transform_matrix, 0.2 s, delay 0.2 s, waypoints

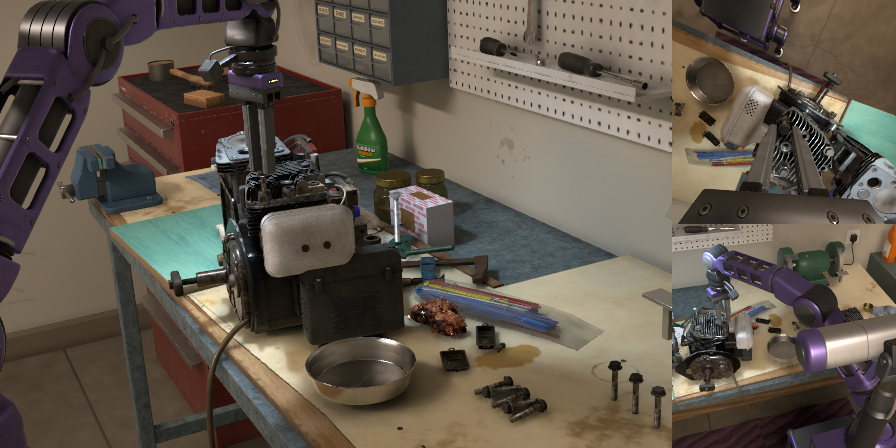R 505 359 270, -1 0 -100, -30 95 0, 21. Camera 34 -1009 663, 37 87 -32, 91 -41 -7
matrix: -0.953 -0.302 -0.010 0.505 -0.302 0.953 0.002 0.359 0.009 0.005 -1.000 0.270; gripper: 0.021

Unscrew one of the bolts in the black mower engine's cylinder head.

matrix: -0.798 0.603 -0.010 0.504 0.603 0.798 -0.007 0.359 0.003 -0.011 -1.000 0.269
